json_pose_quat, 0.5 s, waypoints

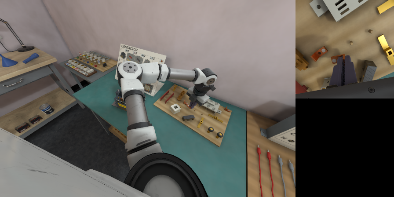R 713 -106 55, 1 0 -100, -64 -77 0, 3. Base. Head 20 47. Camera 245 27 551, 64 23 -73, 34 -94 0
{"arm": {"position": [0.713, -0.106, 0.055], "rotation": [0.000, 0.940, -0.341, 0.004], "gripper": 0.003}, "base": [0.000, 0.000, 0.000], "head": [0.345, 0.820]}

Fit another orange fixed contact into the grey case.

{"arm": {"position": [0.701, -0.056, 0.109], "rotation": [0.001, 0.914, -0.406, 0.001], "gripper": 0.000}}
